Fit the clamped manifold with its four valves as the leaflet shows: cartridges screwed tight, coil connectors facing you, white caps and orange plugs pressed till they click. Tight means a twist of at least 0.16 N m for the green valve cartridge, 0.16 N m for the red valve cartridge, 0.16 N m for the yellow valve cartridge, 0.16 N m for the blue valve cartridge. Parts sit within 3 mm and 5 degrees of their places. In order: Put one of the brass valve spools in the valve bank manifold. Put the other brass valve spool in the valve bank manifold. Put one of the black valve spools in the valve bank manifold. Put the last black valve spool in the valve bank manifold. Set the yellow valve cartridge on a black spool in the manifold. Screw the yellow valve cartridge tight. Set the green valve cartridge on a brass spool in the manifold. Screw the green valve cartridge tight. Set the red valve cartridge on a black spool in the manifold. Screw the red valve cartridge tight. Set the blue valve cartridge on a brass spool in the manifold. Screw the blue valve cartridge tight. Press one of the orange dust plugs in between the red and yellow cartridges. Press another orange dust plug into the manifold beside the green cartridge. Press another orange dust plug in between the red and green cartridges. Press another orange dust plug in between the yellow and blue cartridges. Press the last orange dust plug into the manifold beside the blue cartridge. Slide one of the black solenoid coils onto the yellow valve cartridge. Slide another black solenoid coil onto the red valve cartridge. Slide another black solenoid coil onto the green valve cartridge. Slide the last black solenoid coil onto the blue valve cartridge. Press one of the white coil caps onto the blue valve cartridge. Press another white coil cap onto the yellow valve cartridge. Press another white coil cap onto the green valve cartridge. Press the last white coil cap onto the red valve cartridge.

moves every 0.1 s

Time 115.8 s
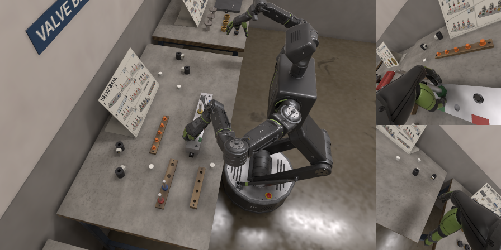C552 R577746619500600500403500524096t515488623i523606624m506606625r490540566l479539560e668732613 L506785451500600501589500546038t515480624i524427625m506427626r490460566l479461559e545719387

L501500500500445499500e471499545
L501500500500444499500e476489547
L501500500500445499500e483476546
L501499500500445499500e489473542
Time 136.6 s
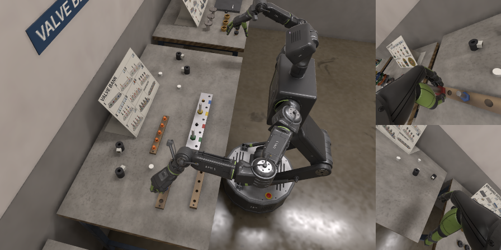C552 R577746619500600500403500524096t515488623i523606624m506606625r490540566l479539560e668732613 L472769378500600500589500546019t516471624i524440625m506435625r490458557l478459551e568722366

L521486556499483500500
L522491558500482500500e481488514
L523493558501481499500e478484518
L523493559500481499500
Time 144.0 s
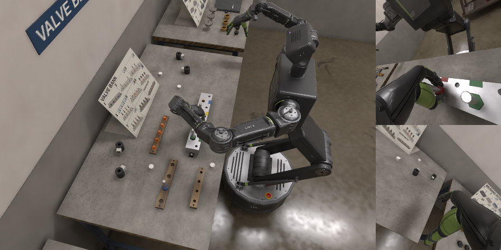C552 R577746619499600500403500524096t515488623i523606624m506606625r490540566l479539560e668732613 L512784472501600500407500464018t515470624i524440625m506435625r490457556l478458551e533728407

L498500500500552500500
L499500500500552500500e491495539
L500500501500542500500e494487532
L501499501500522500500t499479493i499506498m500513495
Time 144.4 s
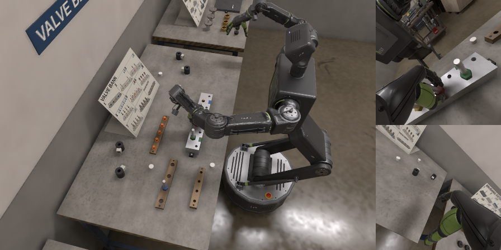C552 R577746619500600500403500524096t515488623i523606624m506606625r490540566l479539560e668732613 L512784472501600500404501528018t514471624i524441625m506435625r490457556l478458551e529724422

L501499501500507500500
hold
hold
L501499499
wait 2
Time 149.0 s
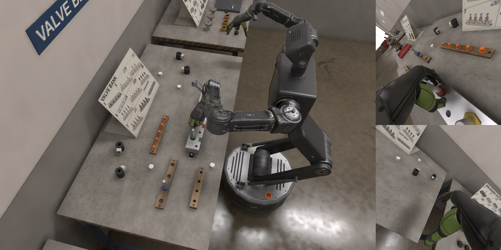C552 R577746619500600500403500524096t515488623i523606624m506606625r490540566l479539560e668732613 L512784473500600500555500583039t515480624i524427625m506426625r490460566l479461559e531714420

L501500499499444499500e502472544
L500498500500451500500e502484532
L500498500500473500500
L500498499500491500500
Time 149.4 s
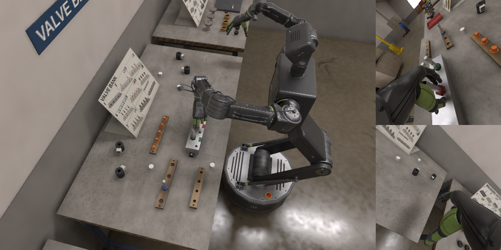C552 R577746619500600500403500524096t515488623i523606624m506606625r490540566l479539560e668732613 L511784473500600499502501600039t515480624i524427625m506426625r490460566l479461559e532706433

hold
L501499499
L501500499500501500500t500496500i500504500m500505500
L501500499500503500500
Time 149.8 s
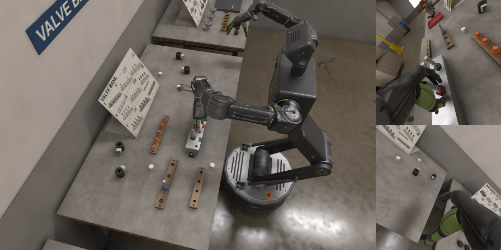C552 R577746619500600500403500524096t515488623i523606624m506606625r490540566l479539560e668732613 L512784473500600499502501600034t515478624i524429625m506429625r490460566l479461559e532706433

L501500499500504500500m500505500
L500500499500503500500t500497500i500504500m500505500
Lm500505500
Lt500497500i500504500m500505500
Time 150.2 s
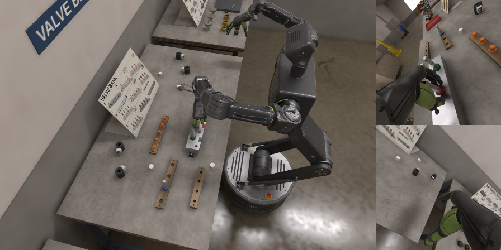C552 R577746619500600500403500524096t515488623i523606624m506606625r490540566l479539560e668732613 L512784473500600499506501600026t515475624i524433625m506434625r490460566l479461559e532706433

Lt500497501i500504501m500499500
Lt500497501m500499500
L501499499501507500500t500501500i500505500
L501500499501527500500t500497499i499502499m500502499e503491492
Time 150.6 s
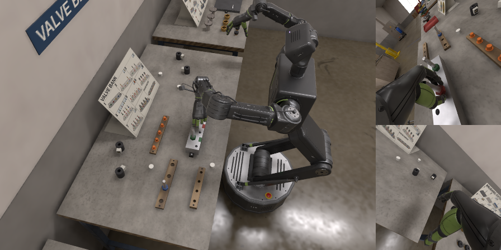C552 R577746619500600500403500524096t515488623i523606624m506606625r490540566l479539560e668732613 L511784473500600500515500599024t516474625i524436626m506433626r490460566l479461559e532706432

L500499499500546500500t500492498i499504498m500505498r500500499l500500499
L500499499500554500500t500485496i499506498m500508497r500500497l500500497
L500498499500554501500t501481495i499508498m500509497e508489469
L500498498500554501500r500500497
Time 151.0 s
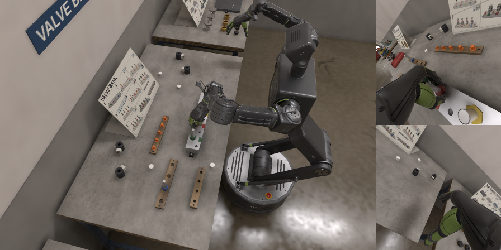C552 R577746619500600500403500524096t515488623i523606624m506606625r490540566l479539560e668732613 L512785473501600500582500558021t516472624i524438625m506435625r490460563l479461557e534701422

L499498498500555500500r500500497l501499498
L499498497500554500500t500482495l501499498e515509446
L499498497500554501500r500500497l501499498e518521441
L498498497500553501500r500499497l500500498
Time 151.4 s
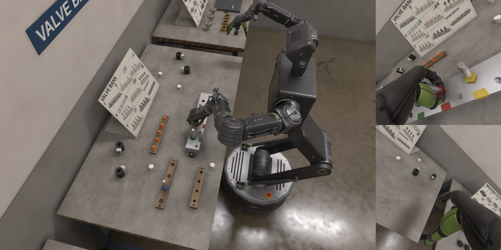C552 R577746619499600500403500524096t515488623i523606624m506606625r490540566l479539560e668732613 L513785473501600499598499479021t516473625i524438625m507435625r490460560l479460554e540705400

L497499496500550501500
L497499496500542500500r500499498l500500498
L497499497500535500500
L496499497500531500500
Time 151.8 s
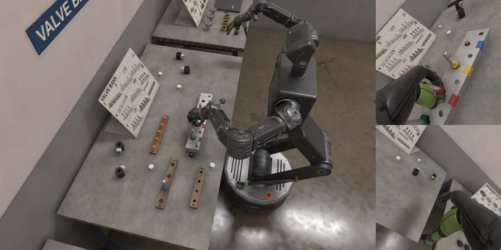C552 R578746619499600500403500524096t515488623i523606624m506606625r490540566l479539560e668732613 L513785473500600499567499426021t517472625i524438625m507435625r490459557l479460552e547707387

L496499497500530499500t498482495r500499499l500499499
L496499497500528499500e501506496
L496499498501527500500e499520493
L496499497501526500500t497483494r500499499e497522496
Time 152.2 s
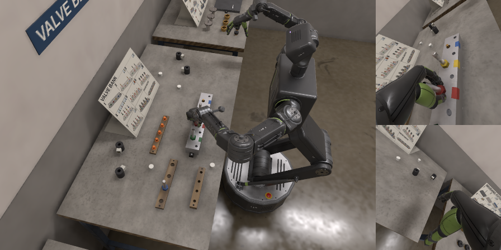C552 R578746619499600500403499524096t515488623i523606624m506606625r490540566l479539560e668732613 L513785473500600499531499405021t517472625i524437625m507435625r490458557l478459551e548711385

L496499497500530499500e493521502
L496499498500535499500e489521508
L496499499501538499500e486518514
L497499499501544499500e481514524
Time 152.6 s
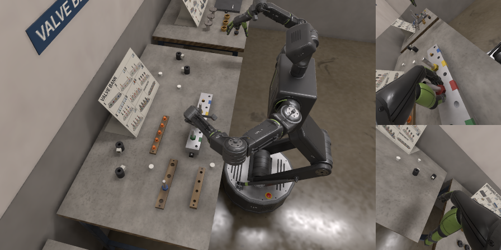C552 R578746619499600500403499524096t515488623i523606624m506606625r490540566l479539560e668732613 L512785472500600499477499403021t517471624i524437626m507434625r490457556l478459551e544719388

L497499499500551499500
L497499500500554499500
L497499501500555499500t497485496e476507548
L498498501500555499500
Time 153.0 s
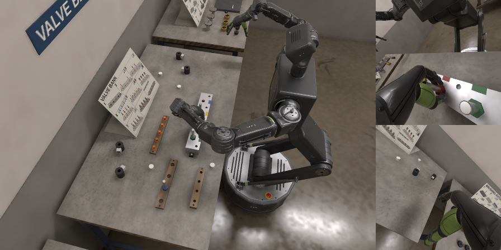C552 R577746619499600500403499524096t515488623i523606624m506606625r490540566l479539560e668732613 L512785472500600500414500449021t516471624i524437626m507434625r490457556l478459551e535724404

L499498501500554499500e484501548
L499499501499555499500
L500498501499553500500e491496542
L500498502500536500500
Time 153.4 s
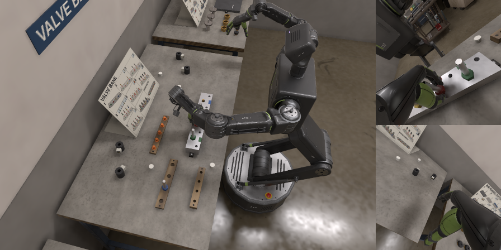C552 R577746619500600500403500524096t515488623i523606624m506606625r490540566l479539560e668732613 L511785472500600500403500525021t515471624i524437625m507434625r490457556l478459551e530724422

L501498501500515499500
hold
L501498501
Lt500487496i499506498m499508497
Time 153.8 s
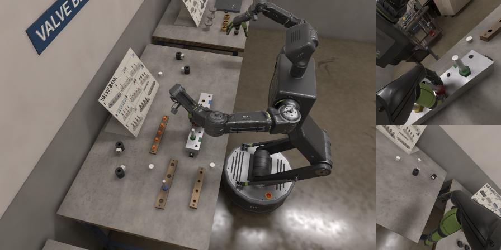C552 R577746619500600500403500524096t515488623i523606624m506606625r490540566l479539560e668732613 L511785472501600500405501531020t514471624i524437625m507434625r490457556l478459551e529723425

L501498501500498500500t500494499i500503499m500504499
L501498501500496500500t500501500i500499500m500499500
L501498501500496500500t500503500i500497500m500497500
L501499501500496500500t500505500i499495500m500496500
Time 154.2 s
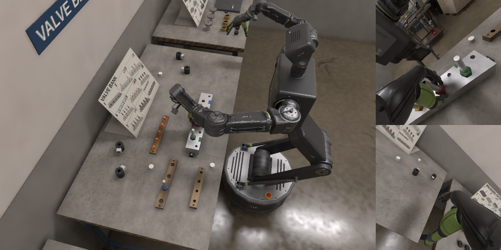C552 R577746619500600500403500524096t515488623i523606624m506606625r490540566l479539560e668732613 L511785473500600500404500528025t514473624i525434626m506431626r490457556l478459551e529723424

L501499500500480500500t500508500i500491500m500492500r500500503l500501501
L501499499500459500500i499491500m500496500r500501504l501502505e505501473
L501499498500448500500t501503500r500502507
L501498498500445500500i499499500l500501503e512497457
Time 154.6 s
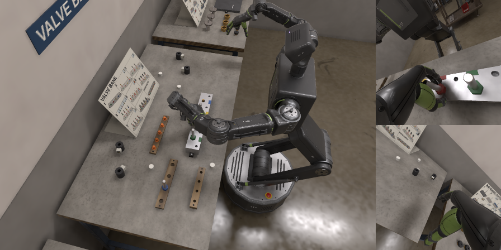C552 R577746619500600500403500524096t515488623i523606624m506606625r490540566l479539560e668732613 L511785473500600499405500468039t515480624i524425626m506426626r490459562l479461556e531724415

L501498499501445500500i500502500r499499503l500500502
L501498499501444500500r500500502l500500502
L501499499501444500500r500500502e524493454
L501499499501445500500r500501502l500500502
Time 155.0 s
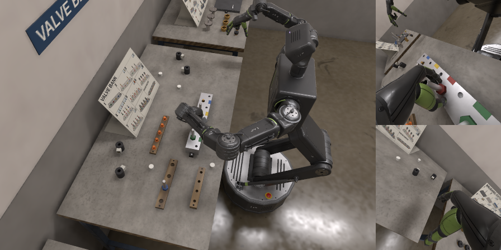C552 R577746619500600500403500524096t515488623i523606624m506606625r490540566l479539560e668732613 L511785473500600499459499409038t515479624i524427626m506426626r490459565l478461558e539722395

L501498500501451500500
L501499500501457501500e517480481
L500499500500461501500l501500501
L500499499500465500500e509473497
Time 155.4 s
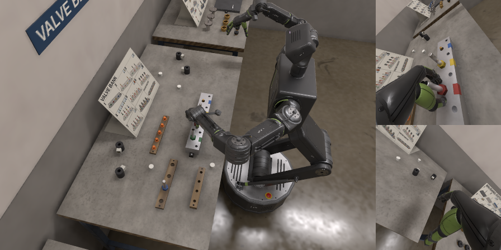C552 R577746619500600500403500524096t515488623i523606624m506606625r490540566l479539560e668732613 L511784473500600499522499402038t515479624i524427626m506426626r490459566l479461559e547714386

L501499499501469500500e506480500
L501499499501472500500e504492499
L500500499500471500500e501506496
L500499499500468500500e497517498
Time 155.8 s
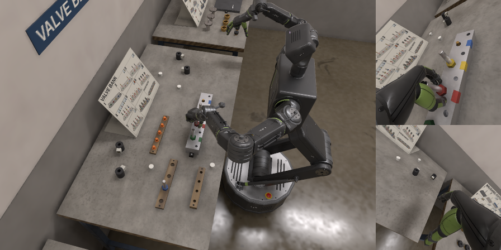C552 R577746619500600500403500524096t515488623i523606624m506606625r490540566l479539560e668732613 L512785473501600499561499421038t515479624i524427626m506426626r490459566l479461559e548710385

L499498500500464501500e493521501
L498499499501461501500
L499499500501456501500
L500498501500451501500
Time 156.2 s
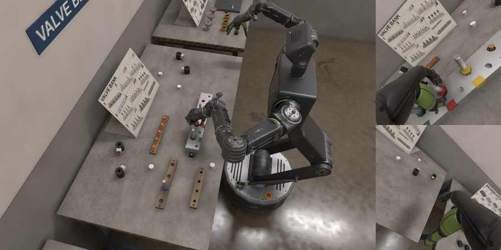C552 R577746619500600500403500524096t515488623i523606624m506606625r490540566l479539560e668732613 L512784473501600500595499470038t515479624i524427626m506426626r490459566l479461559e544716389

L500499501500447500500e474495546
L500500501500445500500
L501500500500445500500
L502500500500445499500e483498550
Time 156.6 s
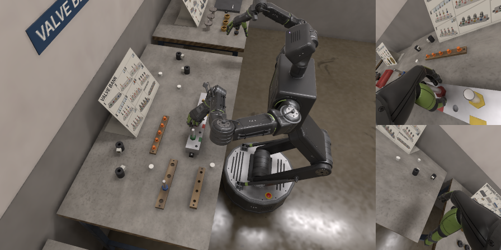C552 R577746620500600500403500524096t515488623i523606624m506606625r490540566l479539560e668733613 L512784474500600501587499549038t515479624i524427626m506426626r490459566l479461559e534716409

L502500499499445499500e490481552
L501500499499445499500e496474550
L501499500499445499500e501475545
L501498500500448499500e502483534
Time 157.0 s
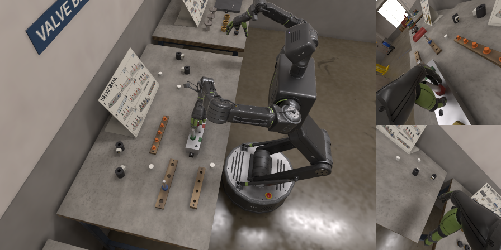C552 R577746619500600500403500524096t515488623i523606624m506606625r490540566l479539560e668732613 L512784474500600500523500597038t515479624i524427626m506426626r490459566l479461559e532708429

L501498499500465500500
hold
L501500499500498499500
hold
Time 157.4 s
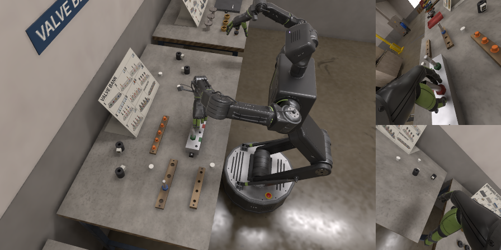C552 R577746619500600500403500524096t515488623i523606624m506606625r490540566l479539560e668732613 L512784473501600500502500600038t515479624i524427626m506426626r490459566l479461559e532707434

hold
hold
hold
L500500498500502500500t500495500i500506500m500506500
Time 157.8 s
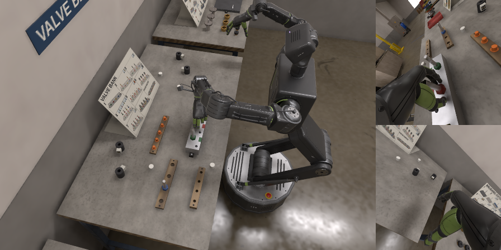C552 R577746619500600500403500524096t515488623i523606624m506606625r490540566l479539560e668732613 L512784474501600499503501600037t515479624i524427626m506427626r490459566l479461559e532707434

L500500497500504500500
L500500497t500495500i500506500m500506500
L500500498t500496500i500506500
L500500498t500496500i500506500m500500499
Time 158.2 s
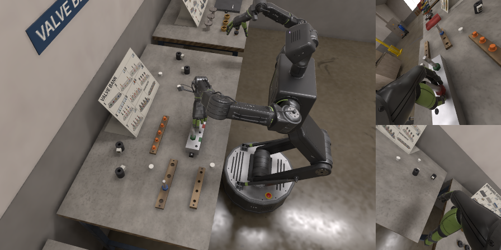C552 R577746619500600500403500524096t515488623i523606624m506606625r490540566l479539560e668732613 L512785473501600499506501600025t515474625i524435626m506432626r490459566l479461559e532707433

Lt499500500i500504500
Lt500494499i499503499m500504499l500500499
L500500499500504500500t501488497i499505498m500507499r500500497l500500497
L500500499501523501500t501491498i499503498m500505499e503490495
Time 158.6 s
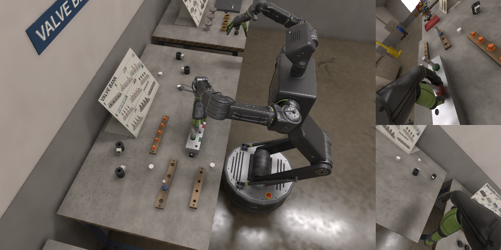C552 R577746619500600500403500524096t515488623i523606624m506606625r490540566l479539560e668732613 L511785473501600499512500599023t515473624i524436626m506434625r490460564l479461558e532707433

L500499499501544501500t501490498i499504499r500500497
L500499499500553500500t502489497i499505498m500505498r500500497l501499498
L499499499500554500500t502487496i499506498m500506498l501499498e508489471
L499499498500554501500t502485496i499507498r500500497l501499498
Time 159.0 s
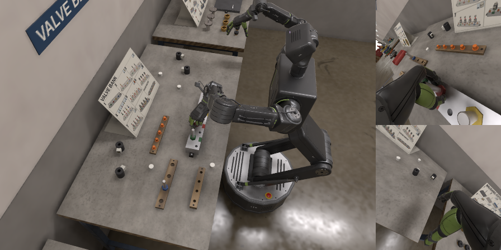C552 R577746619500600500403500524096t515488623i523606624m506606625r490540566l479539560e668732613 L512785473501600500579499561023t515474624i523437625m506435625r490460561l479460555e534701423

L499498499500554501500t502483495m500506498r500500497l500500498
L498498499500555500500t501482495i499507498l500500498e513510446
L498498498500554500500r500499497l500500498e517520441
L497498498500553501500l500499498
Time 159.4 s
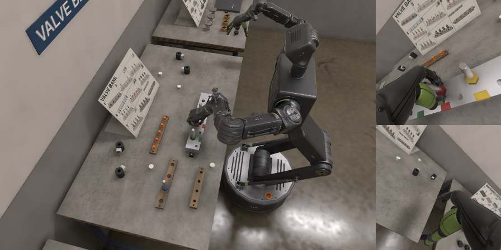C552 R577746619500600500403500524096t515488623i523606624m506606625r490540566l479539560e668732613 L512785473501600499599498483022t517473624i523437625m506435625r490459558l479460552e540704401

L497499498500551501500
L498499498500544500500
L497499498500535500500t499482495r500499499l500499499
L497499498501531499500
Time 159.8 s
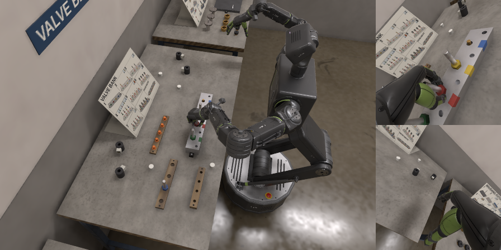C552 R578746619499600500403500524096t515488623i523606624m506606625r490540566l479539560e668732613 L512785473500600499570499428022t517473624i523436625m506435625r490458556l478458551e547707388

L498499498501530499500
L497499498500528500500e502508493
L497499498500527499500t498484495m500506498r499499500
L498499498501527499500
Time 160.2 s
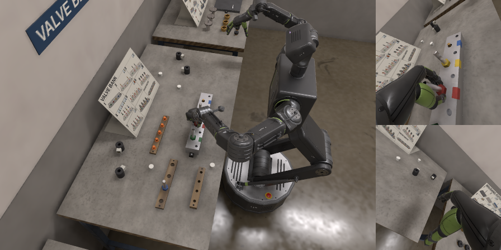C552 R578746619499600500403500524096t515488623i523606624m506606625r490540566l479539560e668732613 L512785473500600499534499406021t517472624i524435625m506435625r490458556l478458551e548710386

L498499498501528499500
L498499498500533499500
L498499499500538499500
L499499499500543498500i499511497
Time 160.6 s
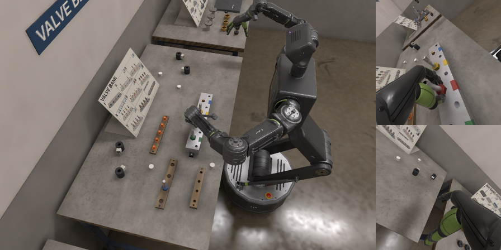C552 R578746619499600500403500524096t515488623i523606624m506606625r490540566l479539560e668732613 L512785473499600499482499402021t516471624i524434625m506435625r490457556l478458551e545718388

L499499499500549498500e478513531
L499499499501553498500
L499499499501554499500e477507544
L500499499500555499500
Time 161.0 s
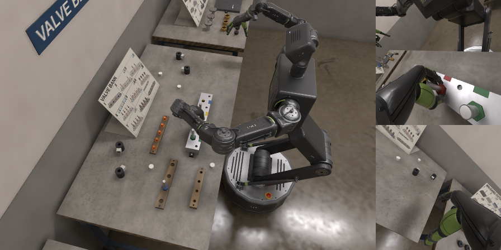C552 R577746619500600500403500524096t515488623i523606624m506606625r490540566l479539560e668732613 L512785473499600500417500444021t514470623i525435626m506434625r490457556l478458551e535723403

L500499499499555499500e483501549
L500499499499555499500
L500499499499555499500t502487497m499508497e491498543
L500498499499542499500
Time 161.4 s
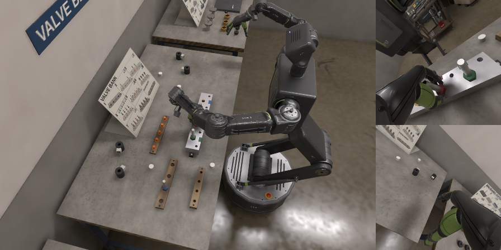C552 R577746619500600500403500524096t515488623i523606624m506606625r490540566l479539560e668732613 L512785473500600500402500521020t513470624i525435625m506435625r490457556l478458551e530723422

L500498499499521500500
hold
hold
Lt504487496
